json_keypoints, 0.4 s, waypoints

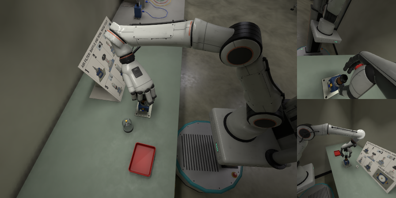R 578 -88 131, -1 0 -100, -61 79 1, 56, tips 21 28 177, 34 105 178, 9 106 178, -14 57 93, -30 55 85. Base. Camera 543 301 722, 2 -53 -85, -100 -5 1
{"arm": {"points": [579.3, -88.5, 251.0, 601.0, -117.9, 130.6, 554.3, -57.9, 131.5], "thumb": [21.5, 27.9, 176.7], "index": [33.9, 104.8, 177.9], "middle": [8.8, 105.7, 178.4], "ring": [-13.6, 57.0, 93.4], "little": [-30.1, 55.4, 84.8]}, "base": [0.0, 0.0, 0.000]}

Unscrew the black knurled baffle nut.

{"arm": {"points": [579.2, -88.3, 250.8, 592.8, -106.0, 130.5, 562.3, -69.4, 131.1], "thumb": [21.6, 42.9, 176.7], "index": [33.9, 89.5, 177.9], "middle": [8.8, 89.0, 177.9], "ring": [-13.6, 56.7, 92.8], "little": [-29.8, 55.3, 84.8]}, "base": [-0.2, 0.0, 0.000]}
